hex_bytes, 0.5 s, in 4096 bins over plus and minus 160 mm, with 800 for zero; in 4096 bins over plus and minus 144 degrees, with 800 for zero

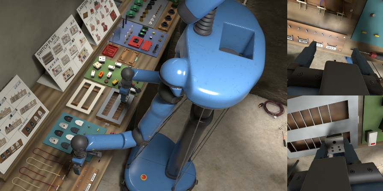R 46 1430 1081, 0 100 0, 35 0 94, 43. L -158 1380 599, 0 100 0, 28 0 96, 94. Base. Camera 1508, 9 79 61, 99 -11 0

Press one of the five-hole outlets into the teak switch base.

7FD80188C800800800A36800800800800800800000800800800
